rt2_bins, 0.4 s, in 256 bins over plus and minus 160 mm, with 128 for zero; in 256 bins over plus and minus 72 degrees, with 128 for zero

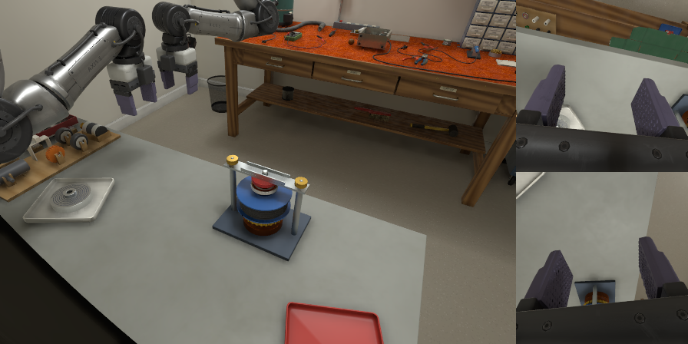R 90 -63 207, 0 0 -100, -13 99 0, 70. L 86 97 195, 0 0 -100, 100 5 0, 70. Base. Camera 665 -548 531, -36 71 -61, 89 46 2

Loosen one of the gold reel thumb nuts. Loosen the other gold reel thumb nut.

0 128 128 128 128 128 128 65 128 128 128 128 128 128 65 141 128 119
